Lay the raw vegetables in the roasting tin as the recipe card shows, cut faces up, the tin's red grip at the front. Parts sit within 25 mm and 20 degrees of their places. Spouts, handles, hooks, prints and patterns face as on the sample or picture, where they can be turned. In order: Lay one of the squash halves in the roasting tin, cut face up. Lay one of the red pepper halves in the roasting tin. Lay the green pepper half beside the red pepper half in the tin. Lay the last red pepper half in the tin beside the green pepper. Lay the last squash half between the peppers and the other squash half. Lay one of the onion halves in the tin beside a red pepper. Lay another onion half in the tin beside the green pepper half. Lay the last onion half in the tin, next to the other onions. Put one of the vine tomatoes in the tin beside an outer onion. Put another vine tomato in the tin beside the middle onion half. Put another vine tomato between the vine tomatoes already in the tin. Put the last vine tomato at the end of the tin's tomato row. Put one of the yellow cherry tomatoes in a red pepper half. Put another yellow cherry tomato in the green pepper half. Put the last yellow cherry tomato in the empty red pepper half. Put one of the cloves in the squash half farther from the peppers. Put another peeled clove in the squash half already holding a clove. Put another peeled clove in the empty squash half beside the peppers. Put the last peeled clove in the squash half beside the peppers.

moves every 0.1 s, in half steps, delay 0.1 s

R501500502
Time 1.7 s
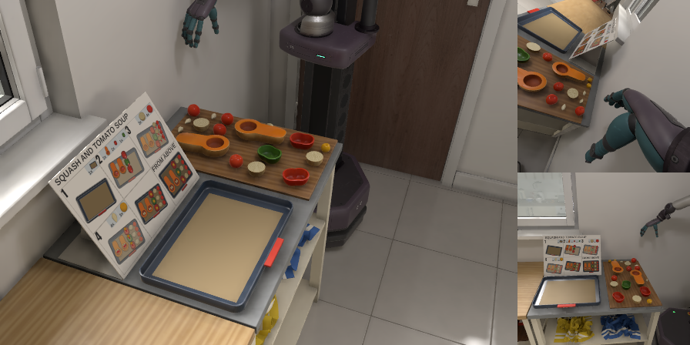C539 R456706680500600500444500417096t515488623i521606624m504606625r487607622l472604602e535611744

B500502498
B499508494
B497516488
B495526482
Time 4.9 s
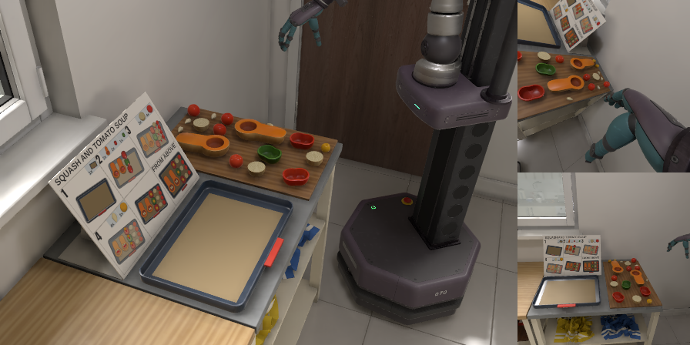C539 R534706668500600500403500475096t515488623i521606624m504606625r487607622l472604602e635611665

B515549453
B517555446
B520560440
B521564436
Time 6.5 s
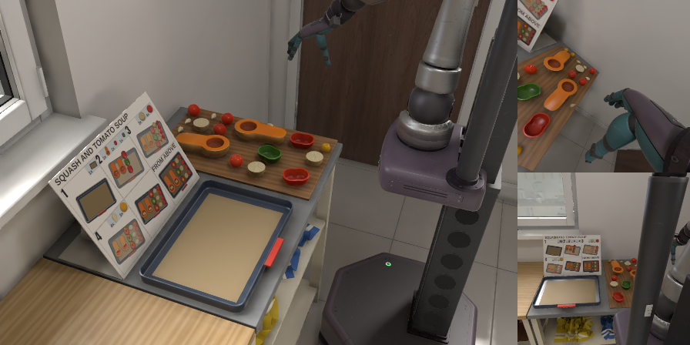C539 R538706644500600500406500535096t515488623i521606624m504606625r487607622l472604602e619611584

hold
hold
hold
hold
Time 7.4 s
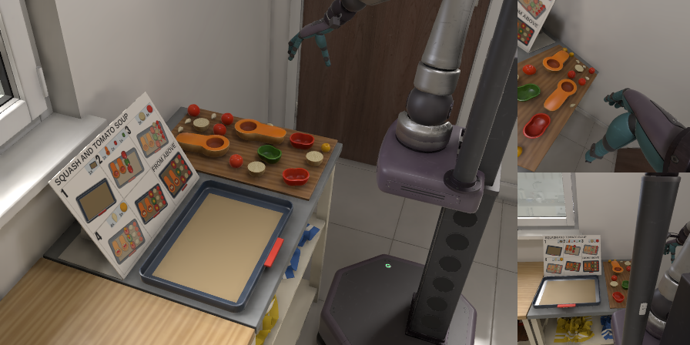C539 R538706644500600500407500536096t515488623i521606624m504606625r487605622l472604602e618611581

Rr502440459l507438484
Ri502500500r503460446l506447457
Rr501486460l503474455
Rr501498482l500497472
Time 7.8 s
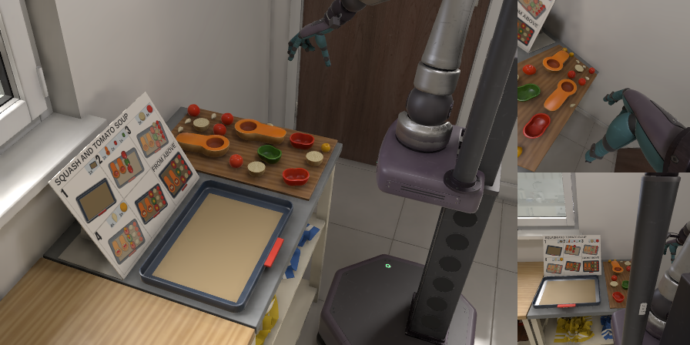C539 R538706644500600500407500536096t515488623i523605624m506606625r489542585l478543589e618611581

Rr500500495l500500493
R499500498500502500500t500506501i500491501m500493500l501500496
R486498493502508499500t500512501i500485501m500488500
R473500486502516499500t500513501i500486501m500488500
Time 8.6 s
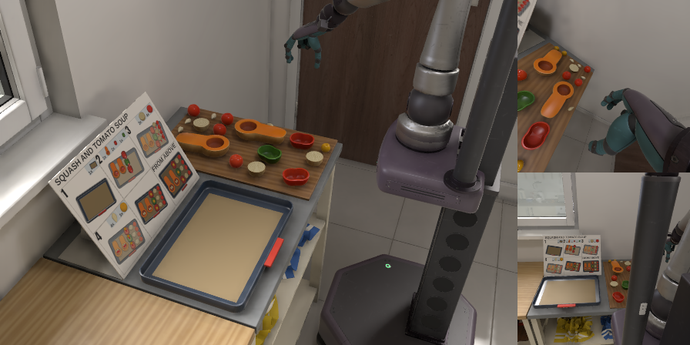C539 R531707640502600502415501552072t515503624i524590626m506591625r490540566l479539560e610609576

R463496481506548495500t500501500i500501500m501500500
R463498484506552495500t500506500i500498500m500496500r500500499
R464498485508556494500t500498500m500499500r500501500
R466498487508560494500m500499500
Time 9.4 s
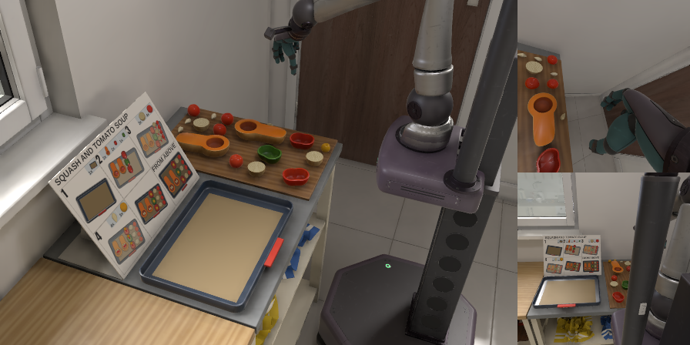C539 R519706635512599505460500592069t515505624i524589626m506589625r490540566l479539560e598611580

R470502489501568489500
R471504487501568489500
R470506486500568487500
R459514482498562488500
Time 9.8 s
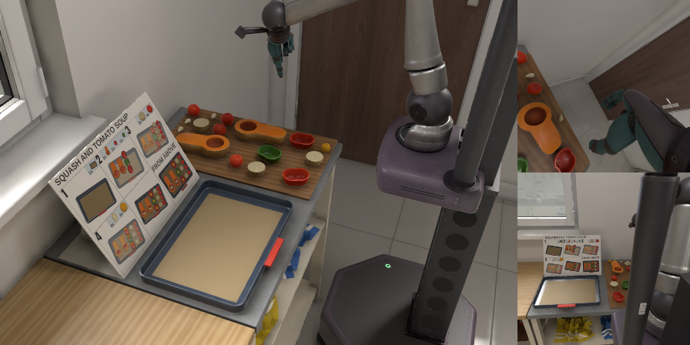C539 R514707633520598500500500600069t515505624i524589626m506589625r490540566l479539560e584616588

R443526475498554491500
R436548473498536494500
R439572473
R458576480499506498500
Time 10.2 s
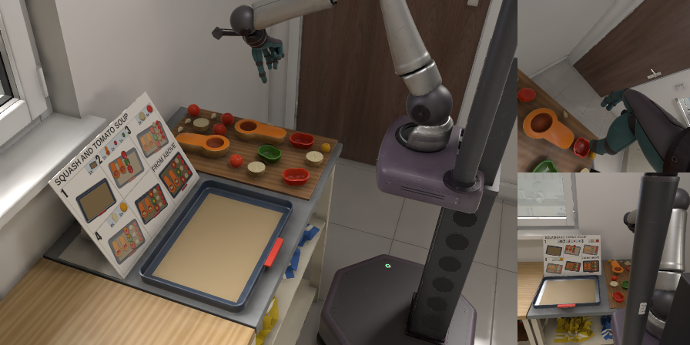C539 R505711629524597492533500594069t515505624i524589626m506589625r490540566l479539560e567625594

R477566488
R493542495
hold
hold
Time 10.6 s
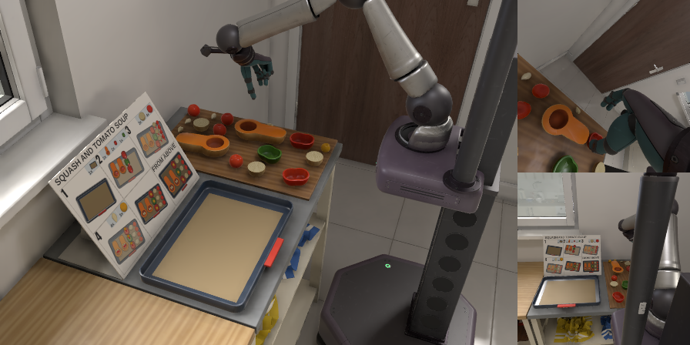C539 R499722626524597490535500594069t515505624i524589626m506589625r490540566l479539560e558632595

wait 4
R504498502
hold
hold
R503498500
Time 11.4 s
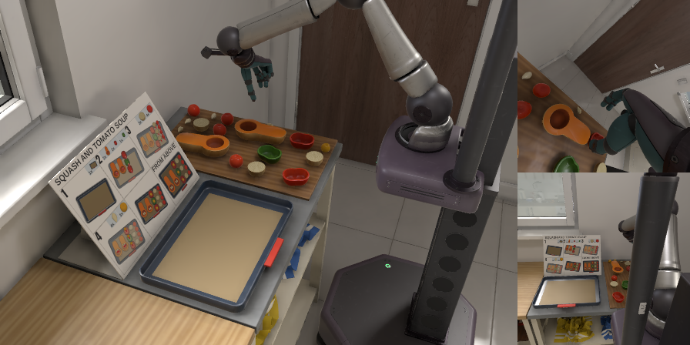C539 R499723626524597490535500594069t515505624i524589626m506589625r490540566l479539560e558632595

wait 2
R503500500
R503510500e498514504
R503524500e498530504
R503544500e498546504
R503558500e496554501
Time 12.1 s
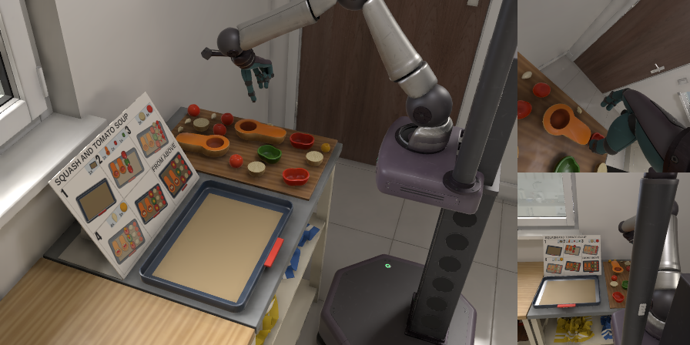C539 R499726626524597490535500594069t515505624i524589626m506589625r490540566l479539560e558636596

R503560500e496556501
R503558500e496556501
R503552500e497554500
R503550500e497554500
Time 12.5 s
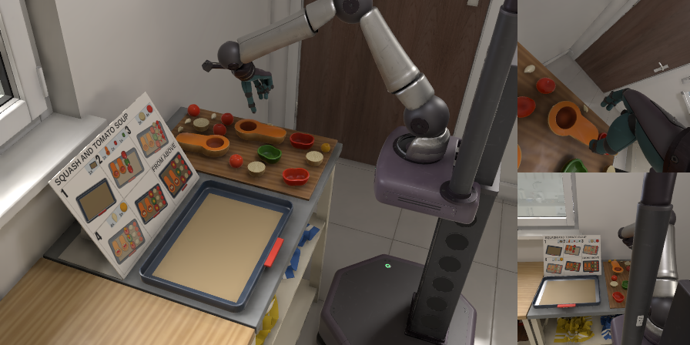C539 R499736626524597490535500594069t515505624i524589626m506589625r490540566l479539560e558645596

R500550500e497554500
R500550500e498554501
R500548500e498554501
R503538500e503550500
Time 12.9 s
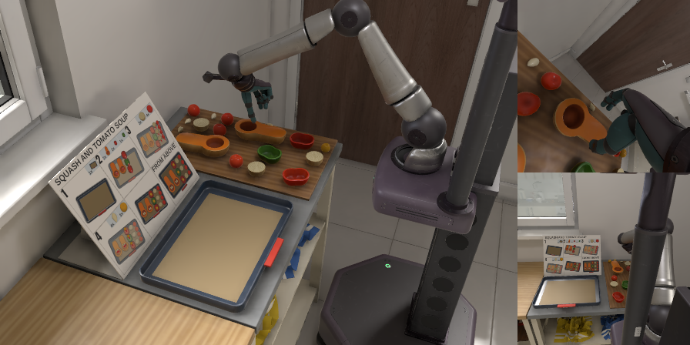C539 R499745626524597490535500594069t515505624i524589626m506589625r490540566l479539560e558654596

R503522500e504534499
hold
hold
hold
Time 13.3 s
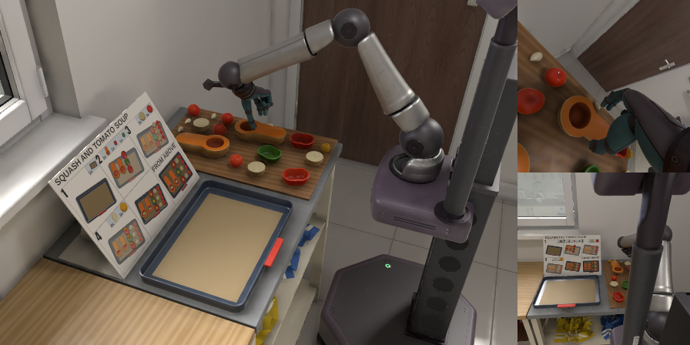C539 R499749626524597490535500594069t515505624i524589626m506589625r490540566l479539560e559658596

hold
R506516498502500499500
R509530495
R513546494
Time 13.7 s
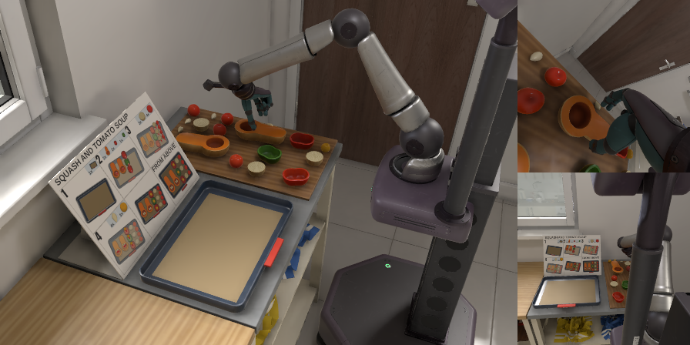C539 R500751626525596491535500594069t515505624i524589626m506589625r490540566l479539560e558659596

R513548497
R513544497
R510536497
R507522496
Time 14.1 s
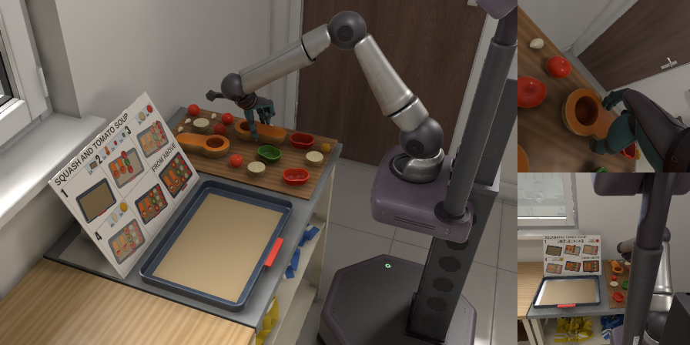C539 R501758626525596491535500594069t515505624i524589626m506589625r490540566l479539560e556660596

hold
hold
hold
Rt500505500i500496500m500495500
hold
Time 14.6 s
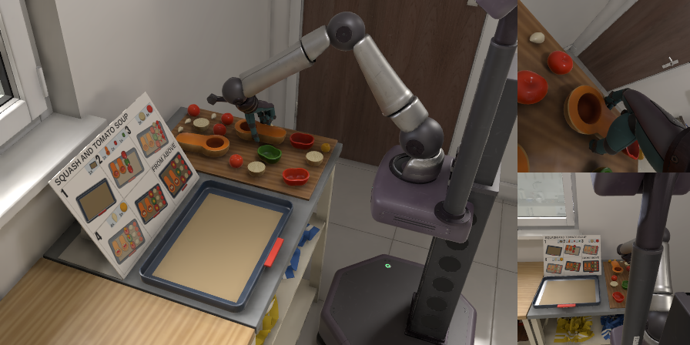C539 R502760625525596491535500594069t515505624i524588626m506589625r490540566l479539560e556661596

Rt500505500m500495500
Rt500505500i500496500m500495500
Rt500505500i500496500m500495500
Ri500496500m500495500
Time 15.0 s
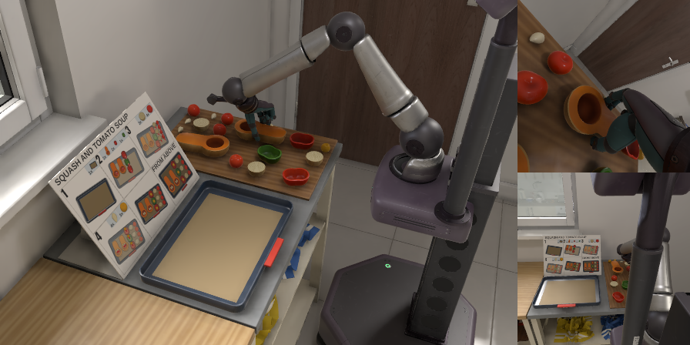C539 R502760625525597491535500594056t515511624i524584626m506582625r490540566l479539560e556661596

Rt500499500i500501500m500499500
Rt500506500i500498500m500498500r500500499
Rt501513499i499495500m500495499r500500497l500500498
Rt501517498i499492499m500493498l501500497
R501496502r500500497
R501482502t501516498i500491499m499491498r500500497l501501497
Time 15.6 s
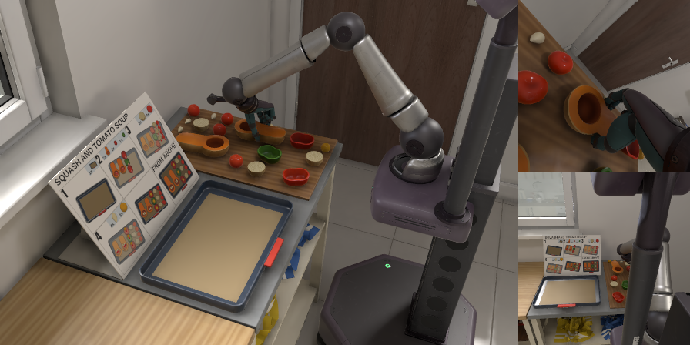C539 R502760625525597491535500594054t515513624i523583626m507580625r490540564l479539558e556661596

R499462498501498502500r500500497
R489440481501484502500t500516498r500500497l500500498e521476488
R474426459500468500500r500500497l500500498
R457434432500450500500
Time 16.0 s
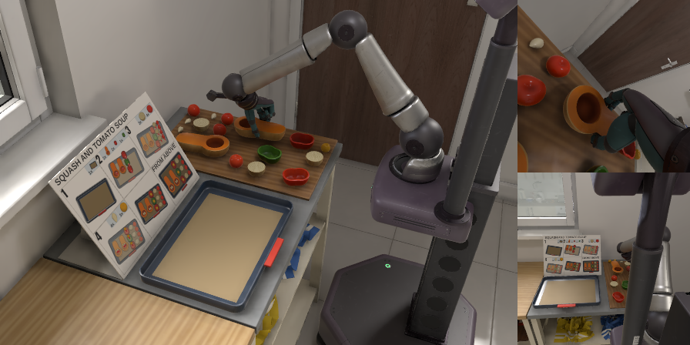C539 R501756625524597492533499594053t516513624i524583625m506580625r490540561l479539555e558659595

R443450412500438500500r500501497l500501498
R436472397500432500500
R436486392500430500500e494492468
R441492391500430500500r499501499l500501499e493496472
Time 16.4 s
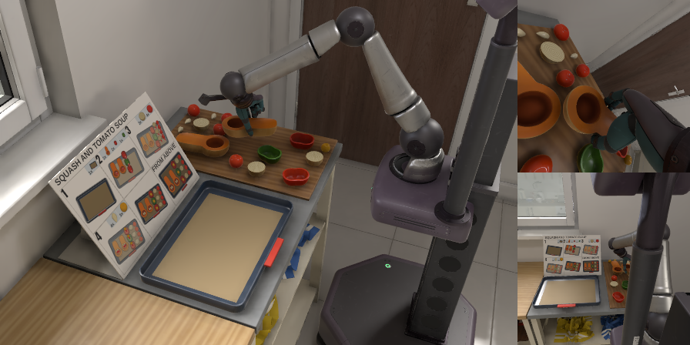C539 R492747611526597500500500600053t515513624i524583625m506580625r490541558l479540553e560654589

R442496389500430500500e492498475
R447498388498430501500e494498474
R448498387498430501500r500501499l500501499e494498477
R454498388498430501500e495498478
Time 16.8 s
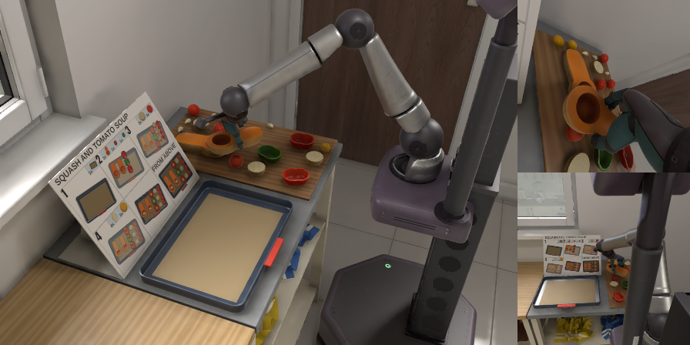C539 R482746593524596511460500592053t515513624i524583625m506580625r490541557l478541552e558654584

R458496387500430500500e493500482
R461496387498430501500
R462496386498430501500
R467498385498430501500
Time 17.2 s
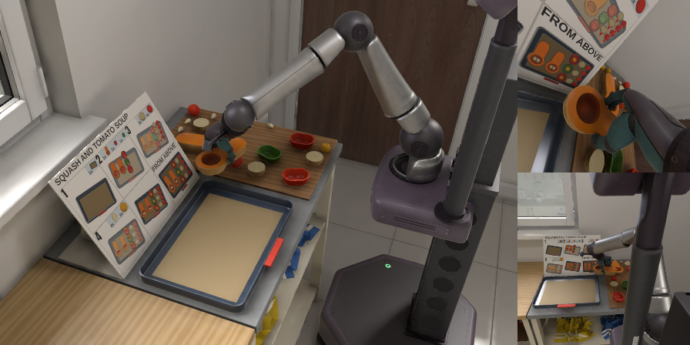C539 R473746574518596520426500567053t515513624i524583625m506580625r490542556l478542551e557654581

R471498384498430501500
R475498383498430501500e486510496
R477496384498430501500
R481496383498430501500
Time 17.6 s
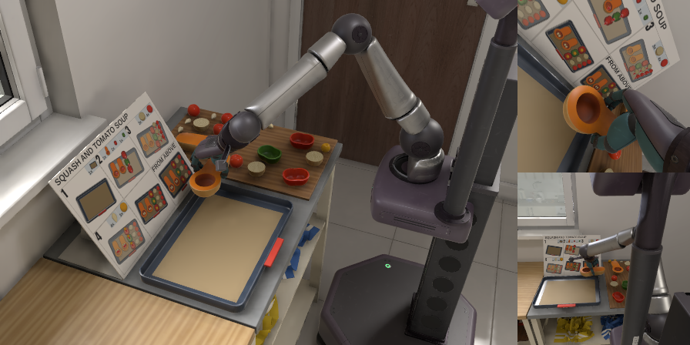C539 R467746554508596525405500531053t515513624i524583625m506580625r490542556l478542551e556654578

R483496382498430501500
R487498381498430501500
R490498381500430500500e468530503
R493496381500430500500e464536507
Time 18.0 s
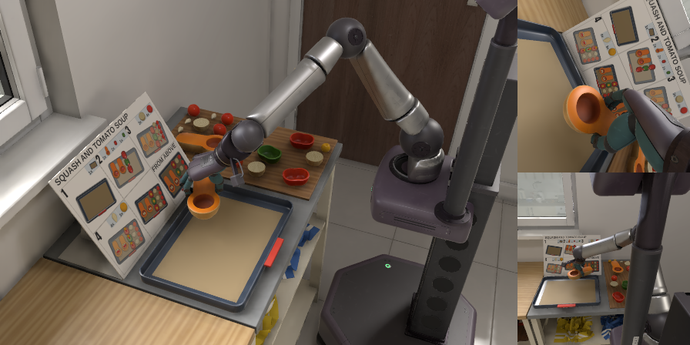C539 R463747530496596526401500484053t515513624i524583625m506580625r490542556l478542551e551658577

R497496380498430501500e458542506
R500496381498430501500e456546503
R503496381498430501500e450556502
R506498378499430498500
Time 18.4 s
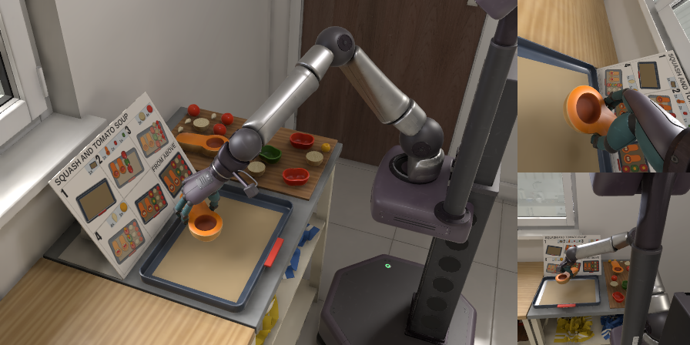C539 R461747512487596523414500449053t515513624i524583625m506580625r490542556l478542551e546664578

R509502379499430498500
R511508385497434500500t499516498m500492499r500501500
R511514397498440501500
R511518426498454501500
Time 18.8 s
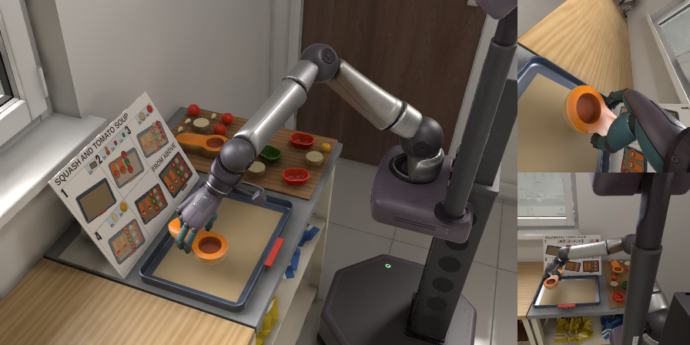C539 R462748488479597515445501416053t515513624i524583625m506580625r490542556l478542551e534678576

R507520452498466501500
R506514479
R504506492500490500500
R504498499500498500500
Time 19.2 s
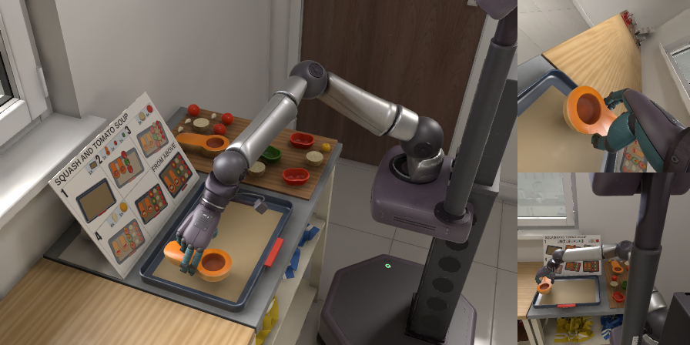C539 R462751480476597510462500408053t514513624i524583625m506580625r490543556l478542551e531684574

hold
hold
R504510502
R504526502e491520502
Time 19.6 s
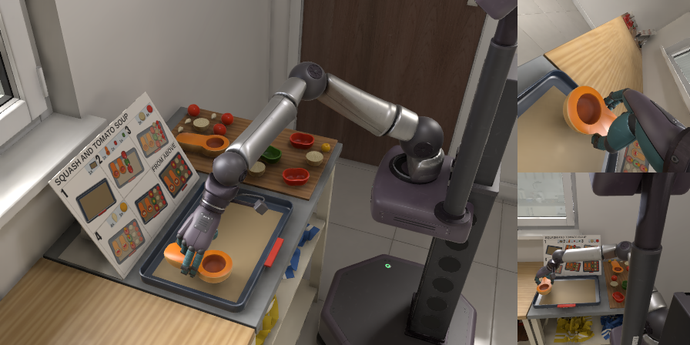C539 R463751480476597510463500407053t514513624i524583625m506580625r490543556l478542551e531685574

R504540502e488526502
R504544502t502516498m500491498e488526502
R504538502e493518501
R504530502e495512497
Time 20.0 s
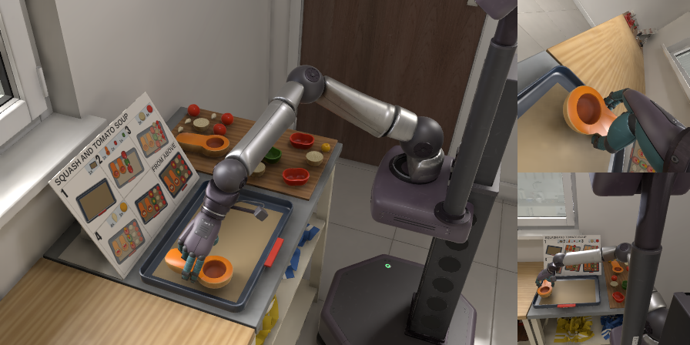C539 R463757480476597510462500407053t514513624i524583625m507580625r490543556l478542551e529688574

R503516500e496508495
Re497504497
hold
hold
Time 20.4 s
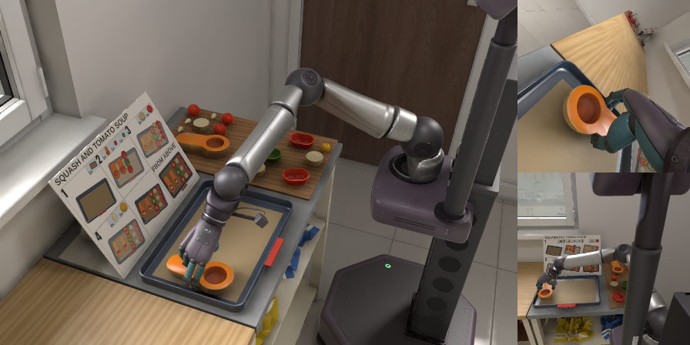C539 R463762480476597510462500407053t515513624i524583625m507580625r490543556l478542551e529689574

hold
R503498500t500512499i499493500m499494499
Rt500504500i500498500m500498500
Rt500499500i500501500m500501500
Rt500497500i500503500m500503500
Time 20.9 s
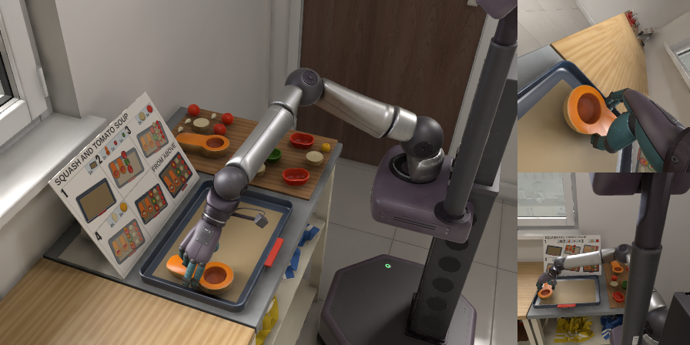C539 R463762480476597510462500407054t515512625i524583625m507580625r490543556l478542551e529689574

Rt500497500i500504500m500504500
hold
Rt500498500i501500500m500503500r500500501l500500501
Ri500499500r500499502l501498503
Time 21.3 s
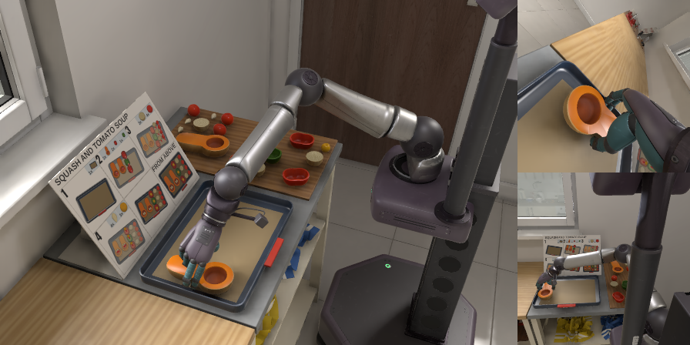C539 R463762480476597510462500407062t515509625i524587625m507585625r490543556l478542551e529689574

R501496502m500501500r500498506l500499503
R501482502r500499504l501498505
R503462503l500499503
R504430507r500498503
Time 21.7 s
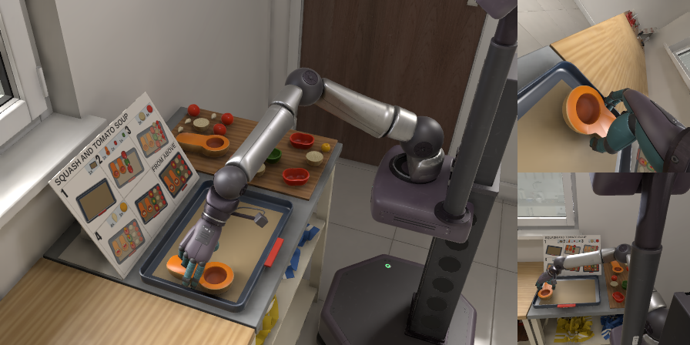C539 R463761480476597510462500407062t515508625i524586625m507585625r490541561l478540555e529689574

R505410522499498498500r500498503l500500502
R509414560r500499503
R514436605498500494500r500500502e533476593
R521464636498500494500l500500502e540486617
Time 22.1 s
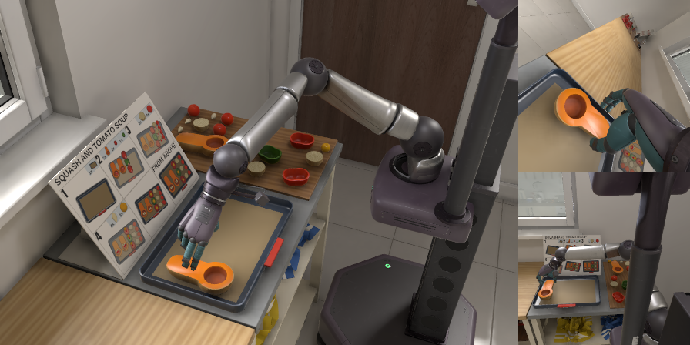C539 R464746488477597509463500407062t515508625i524586625m507586625r490540565l478540558e533682582

R526482647496500493500r500501502e547498625
R532492648498500494500e552502623
R536496647496500493500l501500501
R542498647498500491500
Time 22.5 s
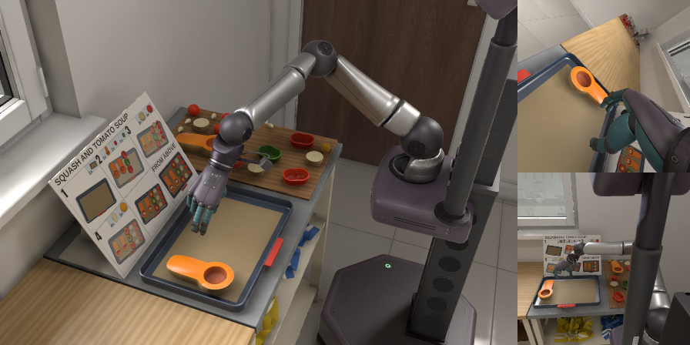C539 R468744510480598508463500407062t515508625i524586625m507585625r490540566l478539559e540682599

R546500646498500491500e571516610
R551500643499500493500e578518604
R555500641498500494500e583524600
R561498639496500493500e591524594
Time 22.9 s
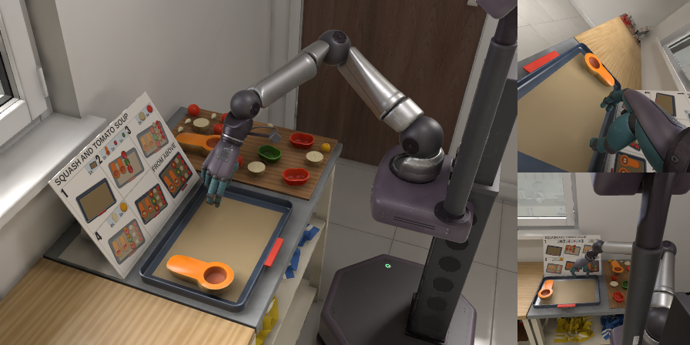C539 R476744535484598506463500407062t515508625i524586625m507585625r490541567l479539560e552684618

R562498638498500491500e596526587
R568498636498498491500e601526578
R571500633498498491500e603530571
R577500631498500491500e609530563
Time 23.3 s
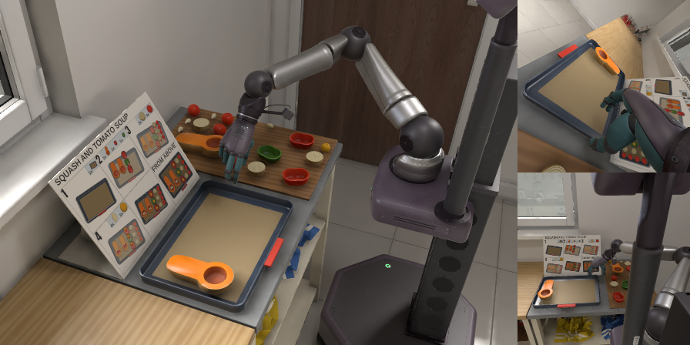C539 R489744561488599504463500407062t515508625i524586625m507585625r490541567l479539560e574689637

R582498627498500491500e611532556
R586498623498500491500
R588500622
R593500618496500493500
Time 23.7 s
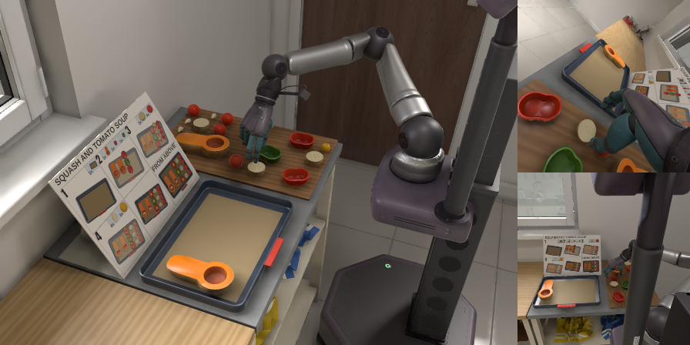C539 R501744580492600503463500407062t515508625i524586625m507585625r490541567l479539560e589693644

R596500615498500491500e614530522
R600500612498500491500e612532513
R601504609498500491500
R597510599
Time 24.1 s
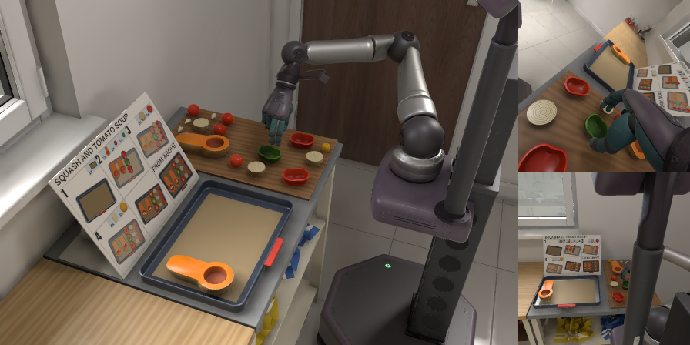C539 R518744600496600501463500407062t515508625i524586625m507585625r490541567l479539560e609698648

R590516587499500493500
R569524562
R545528538499498496500
R521522516
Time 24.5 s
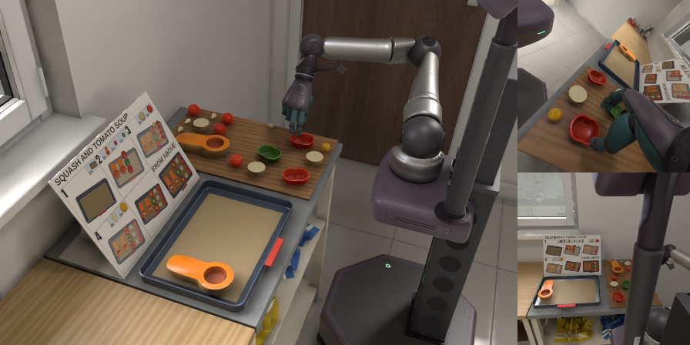C539 R533748615499600500463500407062t515508625i524586625m507585625r490541567l479539560e628703647

hold
R503502500
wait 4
R499498496
hold
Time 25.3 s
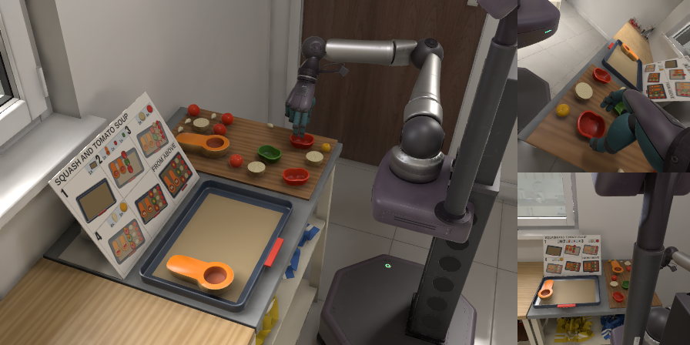C539 R534749616500600500464500407062t515508625i524586625m507585625r490541567l479539560e628704648

hold
hold
hold
R500506497500492500500t500497500i500503500m500503500e488510505
R500512497500484500500e481518508
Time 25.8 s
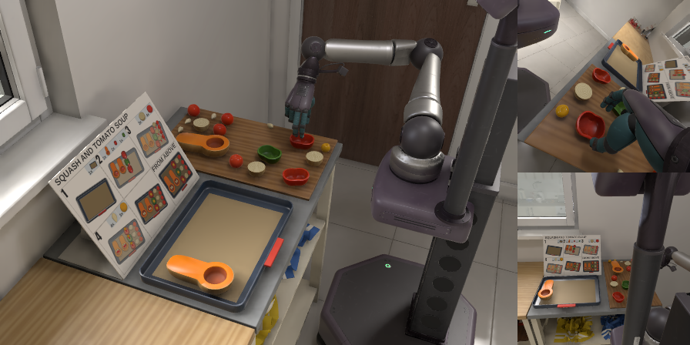C539 R534749616500600500464500407062t515508625i524586626m507586625r490541567l479539560e628704648

R500530497500478500500i500502500e475526510
R499542498502478499500e475530510
R500546497502484499500e481528508
R500540497e491522505
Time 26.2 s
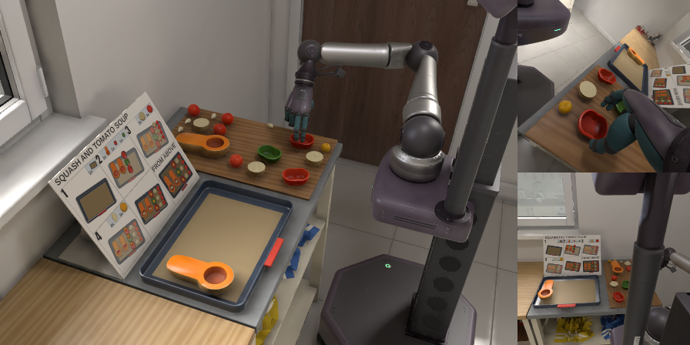C539 R534755615500600500476500403068t515506625i524588626m507588625r490541567l479539560e624709649

R502532499
R502526499
R502516499
hold
